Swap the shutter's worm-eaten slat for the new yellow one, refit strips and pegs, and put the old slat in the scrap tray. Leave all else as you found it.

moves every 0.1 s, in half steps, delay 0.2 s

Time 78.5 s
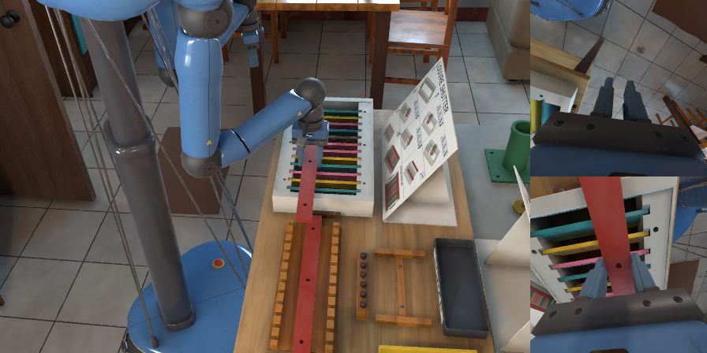C541 R515753548499600501401499514040e444712516 L475742673506600506489495599020e417713620

R535498398 L548506431513506501500
R531500396 L554508420515508502500
R525500395 L557508420515508502500
R516498394 L557510420515508502500
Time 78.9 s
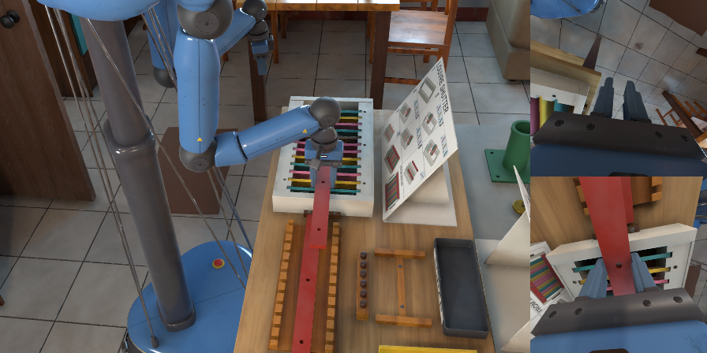C541 R522753525499600501401499514040e445712522 L484744659504599515494485599020e413713620

R507498394 L558510418516508500500
R495498394 L558508418514508499500
R484500394 L558508418513508501500
R471500396 L559508416515508502500
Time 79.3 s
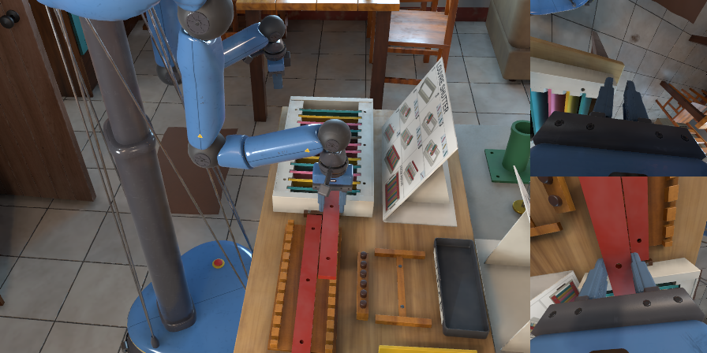C541 R523753502500600501401500514040e450713526 L497746641505596527499473596020e418713624

R459500401 L559508416515508502500
R450500405 L558508418515508502500
R448500409 L557506420513508501500
R451510420 L557506420513508501500
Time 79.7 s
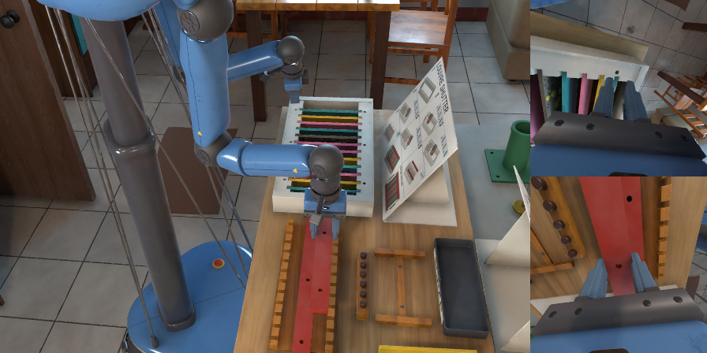C541 R515753480500600501401500514040e453713527 L510748623505592539506461592020e432713621

R461526434 L557510420515508502500
R478544462 L551516426513506501500
R492556486 L544522435509506500500
R499552497 L537528447
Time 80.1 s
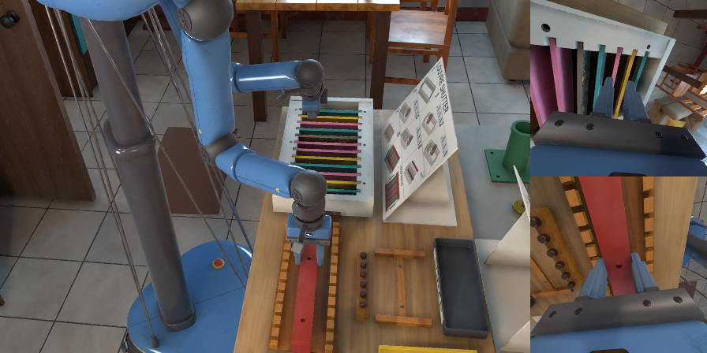C541 R506758467500600500401500514040e455713527 L522751605507587549511450586020e446709611

R500540500 L532530456
R499520502 L524528465498500499500
L516522477
R500498500 L507512488
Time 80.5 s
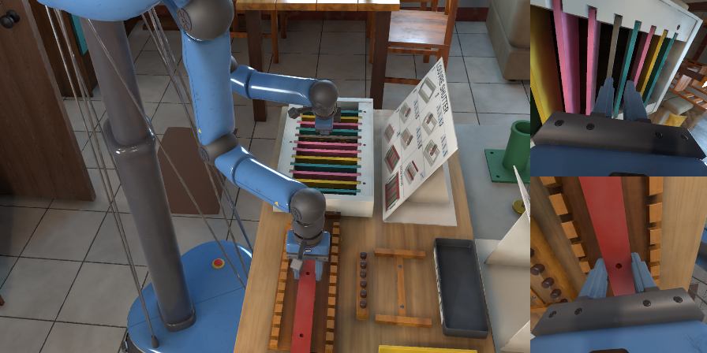C541 R506767466499600500401499514040e455713527 L529757595507586551512449585020e455704604

hold
L500500500
L500500500
hold
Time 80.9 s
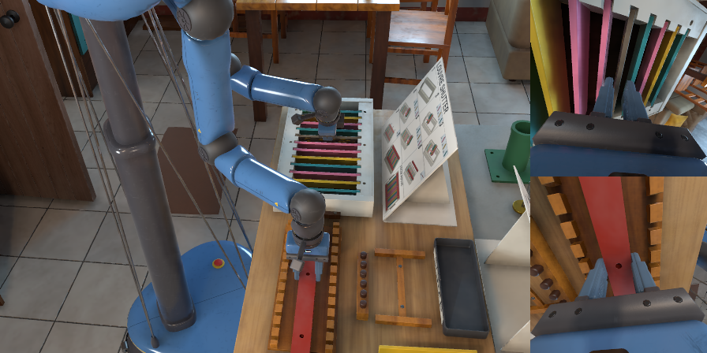C541 R506767466500600500401500514040e455713527 L530759593507586550512449585020e456704603

R500500500 L500500500
R500506500 L499510506
R500512500 L498520512
R500512500 L500526516
R500508500 L502526517
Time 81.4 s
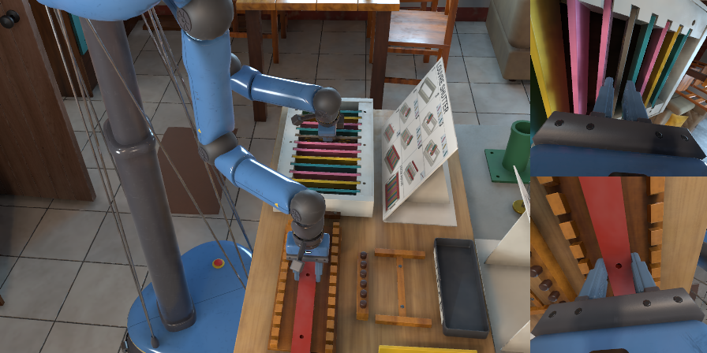C541 R506769466499600500401499514040e455713527 L530761595507586550512449585020e456704604

L501522514
L500516509
hold
hold
